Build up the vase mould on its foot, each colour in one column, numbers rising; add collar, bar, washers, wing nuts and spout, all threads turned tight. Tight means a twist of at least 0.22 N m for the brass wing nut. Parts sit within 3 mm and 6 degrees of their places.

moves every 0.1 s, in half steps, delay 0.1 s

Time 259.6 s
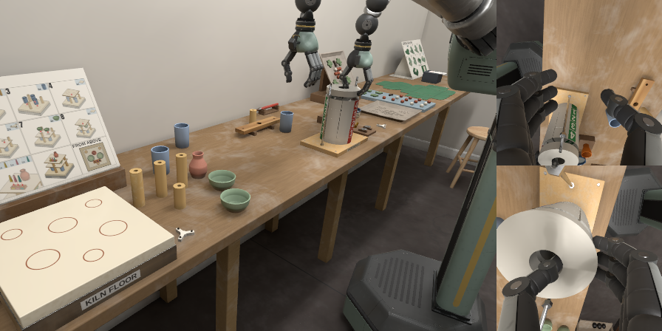C526 R607575585499600501589501455037t500473644i523524646m500527647r477523645e646476642 L546557537500600500418500558057t500538645i523463647m500464647r477463647e577468471

R502512501
R503514499
R503512499
hold
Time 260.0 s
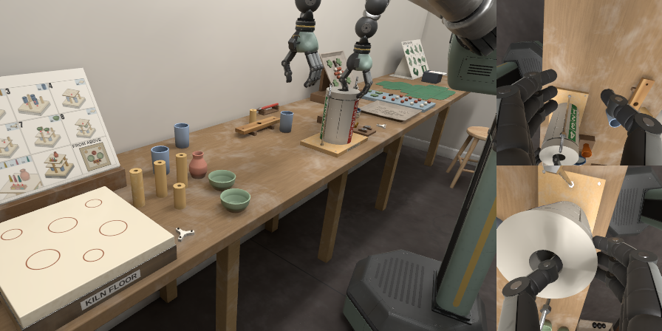C526 R607578585499600501589501455037t500473644i523524646m500527647r477523645e645477642 L547557537500600500418500558057t500538645i523463647m500464647r477463647e577468471

R504500501
hold
hold
R502502501498500499500t500516495i500492497m500489497r500493498
Rt500506498i500497499m500496499r500498499
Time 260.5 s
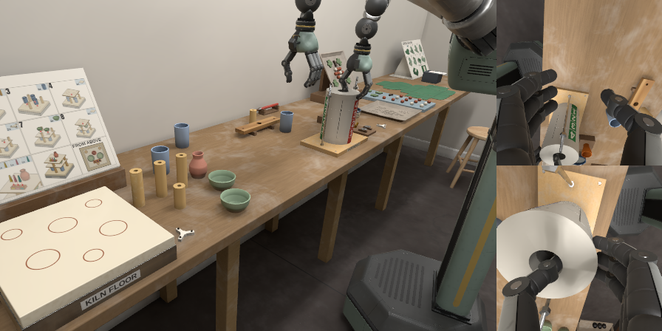C526 R607579585498600501589502455037t500473644i523524646m500527647r477523645e645478642 L547557537500600500418500558057t500538645i523463647m500464647r477463647e577468471

Rt500499500i500501500m500501500r500501500
hold
Rt500499500i500501500m500501500
Rt500499500i500501500r500501500
Rt500497500i500503500m500503500r500503500
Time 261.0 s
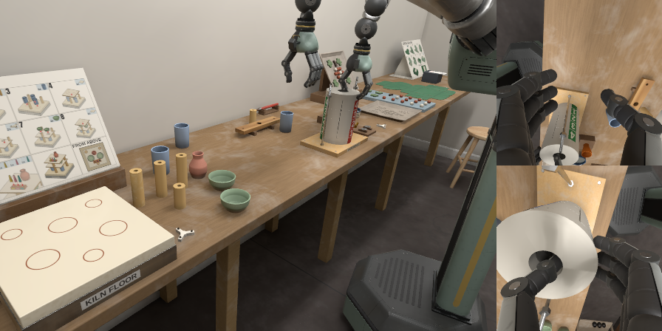C526 R607579585499600500589501455041t500471644i523526646m500529647r477525645e645478643 L547557537500600500418500558057t500538645i523463647m500464647r477463647e577468471

Rt500493500i500508500m500507500r500509500
Rm500506500r500508501
Ri500506501m500503500r500506501
hold
hold
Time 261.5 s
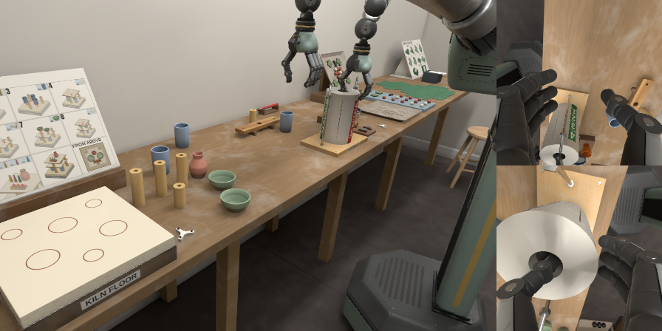C526 R607579585499600500589501455052t500466644i523533646m500535647r477532646e645478643 L547557537500600500418500558057t500538645i523463647m500464647r477463647e577468471

Rr500501500
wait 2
Rt500498501i500503501m500501500r500504501
Rt500488504i500515501m500511503r500518502
Rt500477504i500545496m500525503r500539500
Rt500467501i500550491m500533500r500554488
Rt500470497i500549482m500528497r500548482
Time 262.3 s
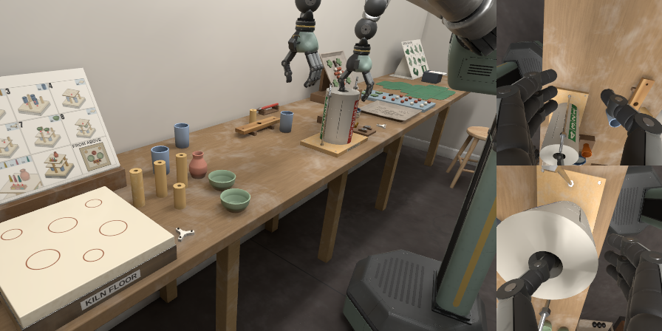C526 R607579585499600500589501455074t500454648i523552649m500546650r477552649e645478643 L547557537500600500418500558057t500538645i523463647m500464647r477463647e577468471

R502498501t500479496i500525487r500530483
Rt500483495i500513491r500515490
Rt500485494i500507494
Rt500485494r500503497 L502498501
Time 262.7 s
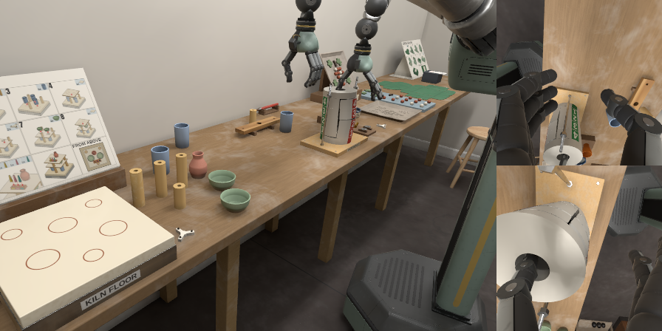C526 R608579585499600500589501455121t500434648i523596634m500572647r477598633e645478643 L547557537500600500418500558057t500538645i523463647m500464647r477463647e577468471

Rt500486494
Rt500488495
Rt500491495r500504496
Rt500493496r500504496
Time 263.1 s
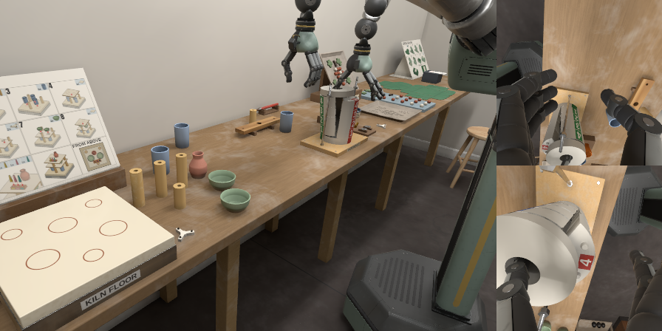C526 R607579585499600500589501455126t500423644i523602629m500573647r477599632e645479643 L547557537500600500418500558057t500538645i523463647m500464647r477463647e577468471

hold
Rt500495498
Rt500496498
Rt500498499
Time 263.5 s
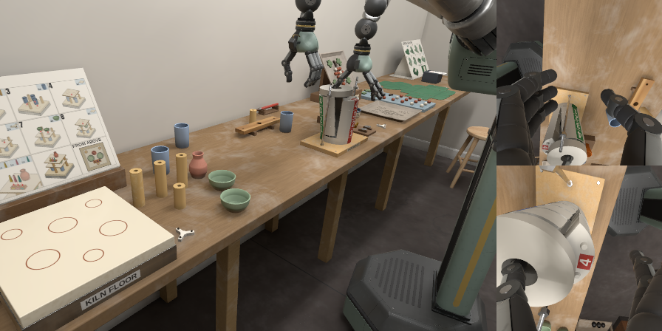C526 R607579585499600500589501455126t500421643i523602629m500574647r477599632e645479643 L547557537500600500418500558057t500538645i523463647m500464647r477463647e577468471

Rr500504496
Rt500499499
Rt500499499
Rt500501500m500499500r500504496 L502498501t500501500m500499500r500499500
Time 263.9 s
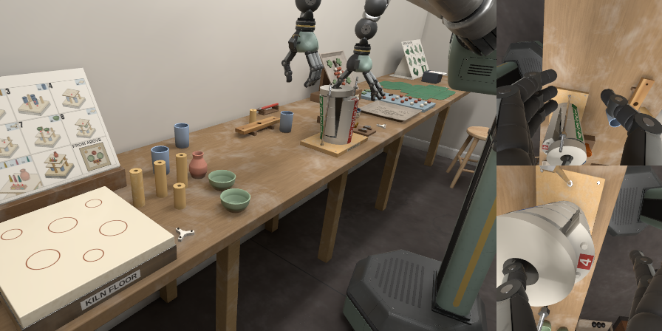C526 R607579585499600500589501455126t500423644i523602629m500574647r477599633e645478643 L547557537500600500418500558057t500538645i523463647m500464647r477463647e577468471

R501486503t500505501m500496500 L498490506t500504500i500496500m500496500r500496500
R501470503t500508501m500492500 L492482510500496500500t500505500m500495500
R501444503t500510500m500490500 L476476527500486500500
R502418505t500509499m500490499 L457476544500476500500i500498500m500498500
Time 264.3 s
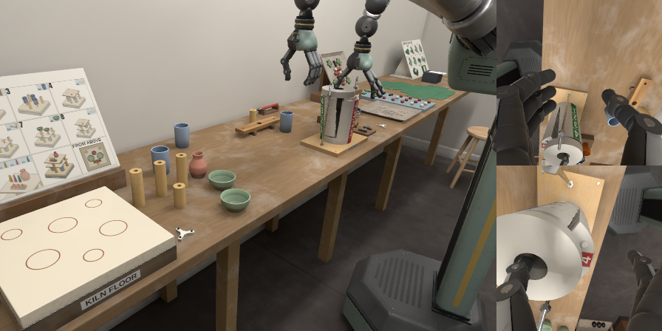C526 R607577585499600500589501455124t500429645i523602629m500571647r477598633e646477643 L546556537500600500418500558060t500539645i523462647m500462647r477462647e577467473

R505408523t500508499m500490499e546438501 L444482557500470500500r500499500
R507414541t500507500m500490500e561428502 L441488560499468502500
R510432561t500506500m500489500e564452518 L442494558499470502500
R514454581t500506500m500489500e562480534 L445496555501472503500e509514603
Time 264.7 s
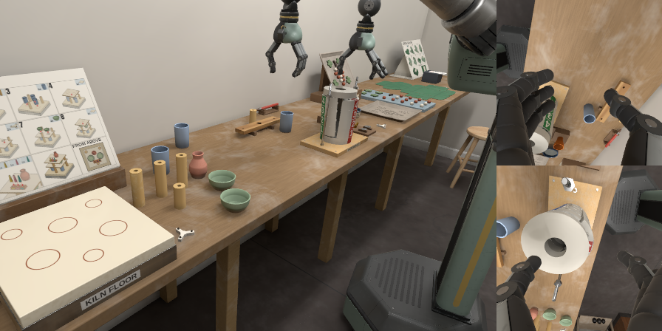C526 R608558590499600500589501455098t500440645i523602629m500556646r477598633e656464644 L533552549501600500408501538065t500542645i523459647m500459647r477460647e576468489

R515480596t500507500m500488500e563484531 L457496544501478503500e513510585
R514498598t500508499m500488500e558490529 L473496529501486503500
R514506598t500508499m500488500e548506532 L488498511
R513508596t500509500m500488500 L498498499500498500500
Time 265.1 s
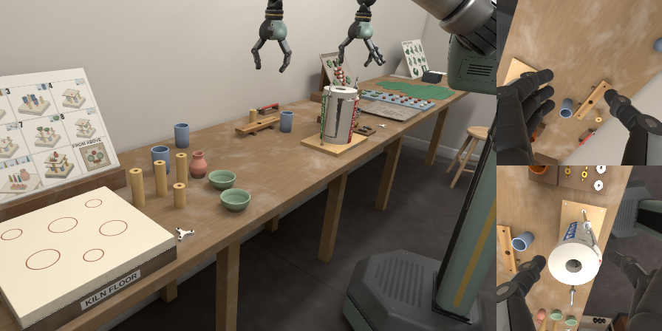C526 R610552610499600499589501455078t500447645i523602629m500542646r477598633e671460651 L523551559500600500403500522066t500543645i523459647m500459647r477460647e577470506

R512510598503500499500t500509500m500494500
R514512600t500509500m500495500
R512510598t500509500m500496500
R512508593t500509500e528514518
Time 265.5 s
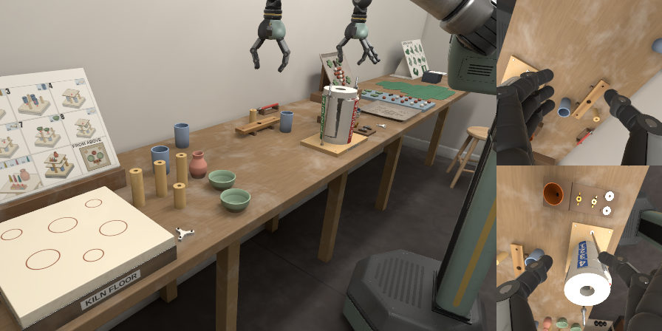C526 R613555632500600500589500455058t500457645i523602629m500532647r477598633e681464659 L523551559501600500402500521066t500543645i523459647m500459647r477460647e578471508

R510506569t500510500e518508510
R508504543t500506499i500499501m500489498r500503497e507506505
R505502521t500501500i500501500m500499500r500504496
Rt500502500
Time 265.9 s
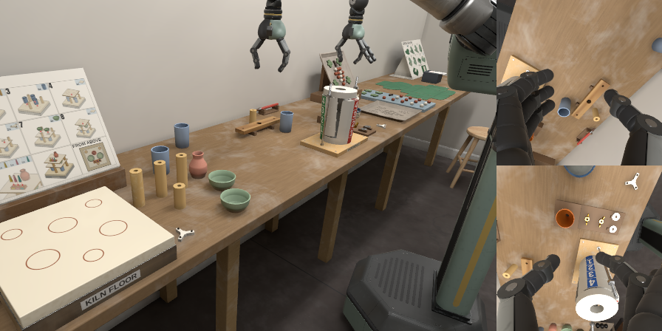C526 R615557648499600499589500455044t500466645i523602629m500527646r477598633e686467662 L523551559500600500402500522066t500543645i523459647m500459647r477460647e578471507

Rt500503500
hold
Rt500502500
Rm500501500
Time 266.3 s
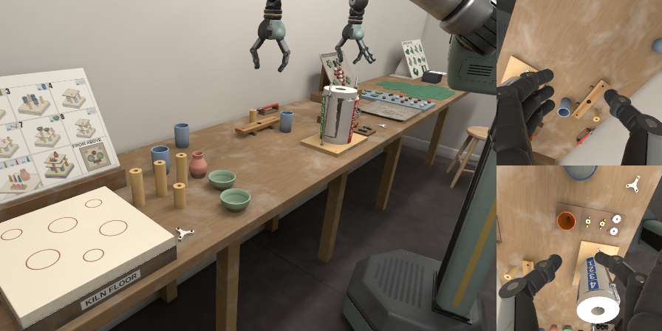C526 R615557649499600500589500455042t500469645i523602630m500528646r477598634e687467662 L523551559500600500402500522066t500543645i523459647m500459647r477460647e578471507

R501498496 L501500496
R500498494 L502502494
hold
hold
L501498496
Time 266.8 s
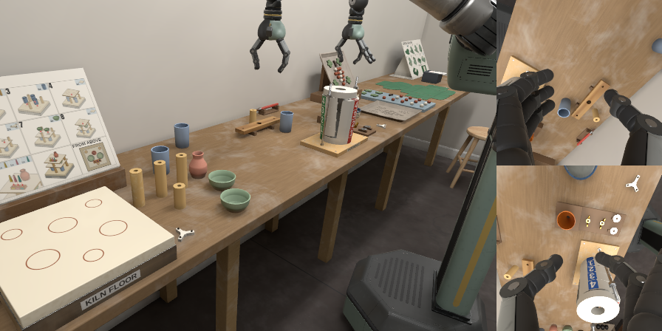C526 R615557648499600500589500455042t500469645i523602630m500529646r477598634e686467662 L523551559500600500402500522066t500543645i523459647m500459647r477460647e578471507

hold
B500501498
B502507489
B506516475
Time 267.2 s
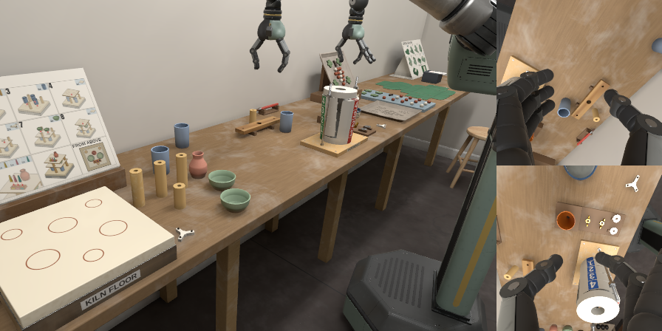C526 R615557649499600500589500454042t500469645i523602630m500529646r477598634e686467662 L522551560500600500402500522066t500543645i523459647m500459647r477460647e577471507

B509524460
B512531448
B515537439
B517541432
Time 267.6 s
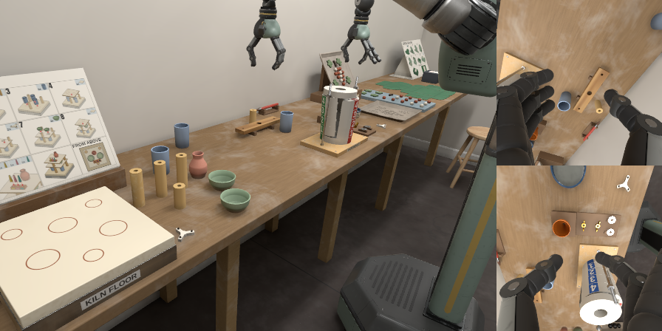C526 R622557650499600500582500443042t500469645i523602630m500529646r477598634e693467655 L519551574500600500406500535066t500543645i523459647m500459647r477460647e568471514

R501498498 B518543428
B517542429
B517541432
B515537437
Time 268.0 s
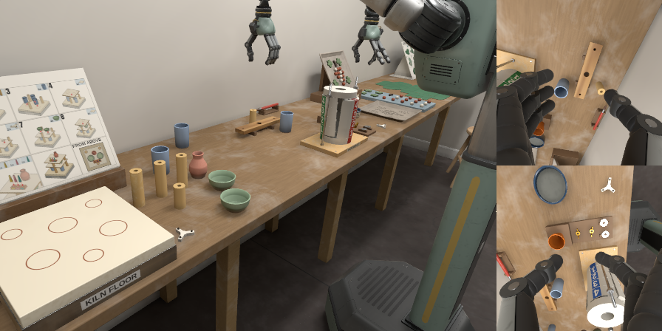C526 R634557650500600500568500427042t500469645i523602630m500529646r477598634e705467640 L517551598501600500416501554066t500543645i523459647m500459647r477460647e552471529

B513531447
B510525459
B506516474
B502507487
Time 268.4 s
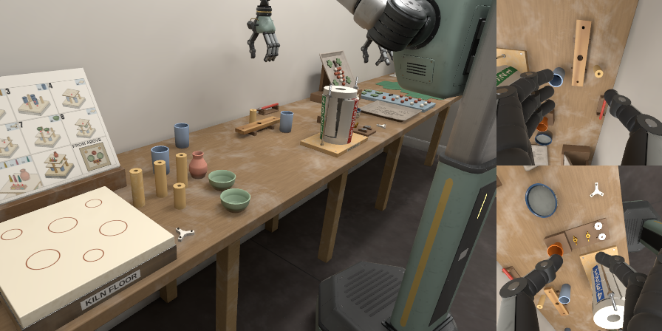C526 R641557649500600500557500418042t500469645i523602630m500529646r477598634e711467627 L518552614501600500424501565066t500543645i523459647m500459647r477460647e542471542

hold
hold
hold
hold
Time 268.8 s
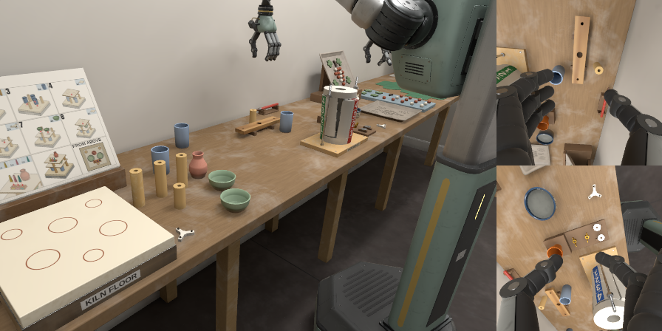C526 R643557649499600500555501417042t500469645i523602630m500529646r477598634e712467625 L519551616500600500426500567066t500543645i523459647m500459647r477460647e541471544

hold
hold
hold
hold
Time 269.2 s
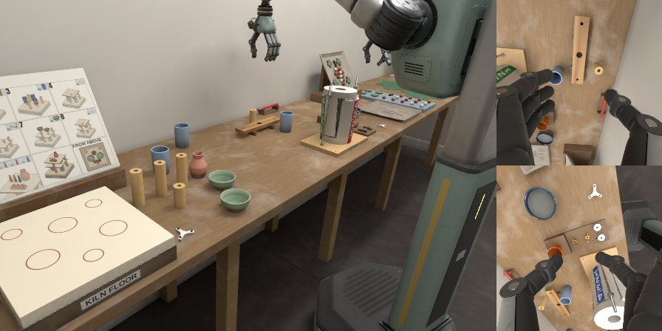C526 R643557649500600500556500417042t500469645i523602630m500529646r477598634e712467625 L519551616500600500426501567066t500543645i523459647m500459647r477460647e541471544

hold
L502504501
L501528504500502500500
L502558507500504500500
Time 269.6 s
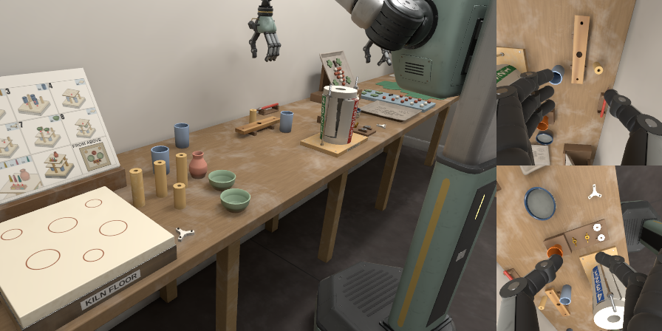C526 R643557649500600500555501417042t500469645i523602630m500529646r477598634e712467625 L519552617500600500426500567066t500543645i523459647m500459647r477460647e541471545

L501584509500504500500
L501598509502504501500
L503604510502506501500
L503604510e495574526
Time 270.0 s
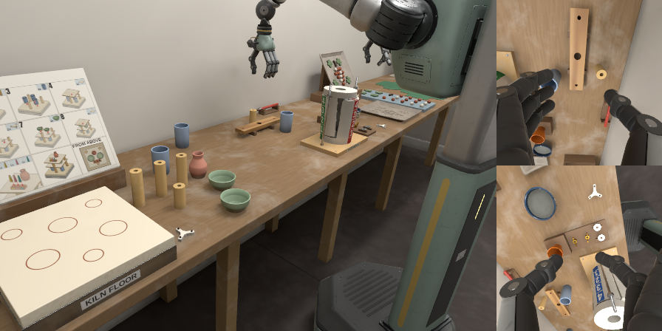C526 R643557649500600500555500417042t500469645i523602630m500529646r477598634e712467625 L519571620500600500428500569066t500543645i523459647m500459647r477460647e539480548

L503602510502504501500e499580527
L503600510502504501500e505586527
L503598510502504501500
L502590507500504500500
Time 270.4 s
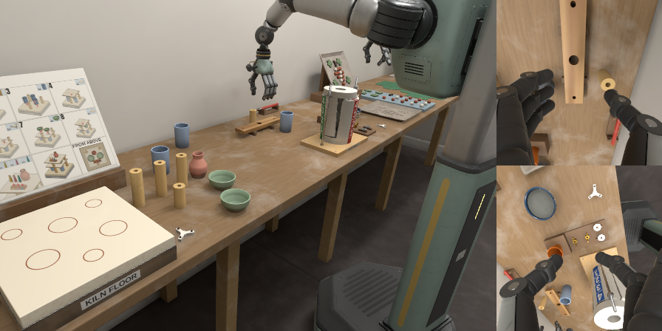C526 R643557649500600500555501417042t500469645i523602630m500529646r477598634e712467625 L520594623500600500430500572066t500543645i523459647m500459647r477460647e538497553

L502570505500504500500e524568528
L503542503502502501500e516548516
L503518499
L499504496
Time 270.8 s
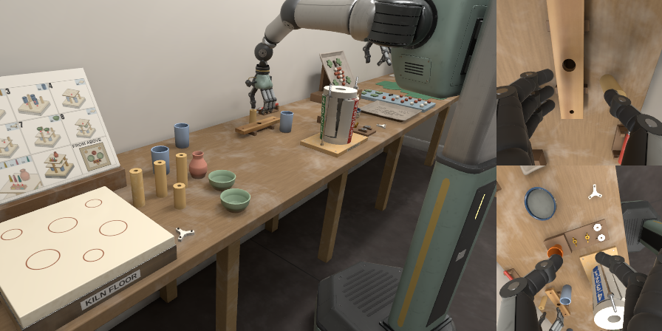C526 R643557649500600500555500417042t500469645i523602630m500529646r477598634e712467625 L520608625500600500432500573066t500543645i523459647m500459647r477460647e541510557

hold
hold
hold
hold
L502494484500496500500
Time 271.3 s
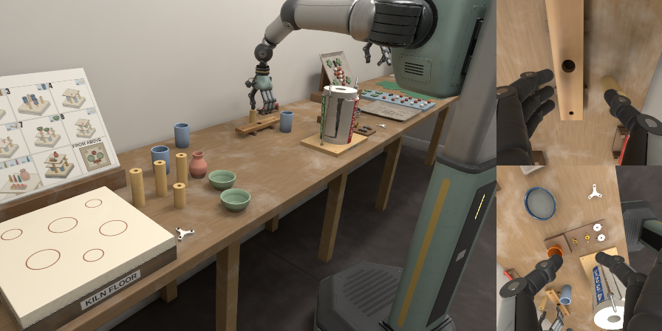C526 R643557649500600500555500417042t500469645i523602630m500529646r477598634e712467625 L520608625500600500432500573066t500543645i523459647m500459647r477460647e541510557

L502494469500490500500
L502496463500488500500
L504500465500490500500
L504500478500494500500
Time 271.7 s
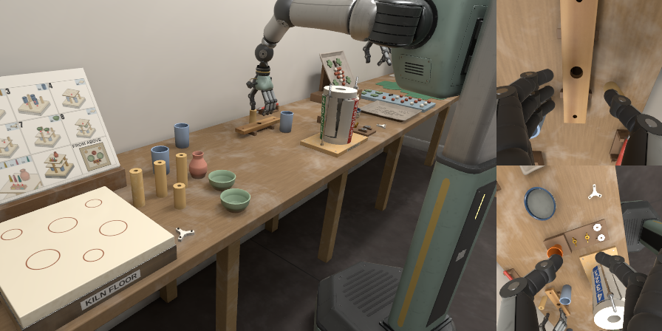C526 R643557649500600500555500417042t500469645i523602630m500529646r477598634e712467625 L520608619500600500427500568066t500543645i523459647m500459647r477460647e536508552

hold
hold
hold
L501514496
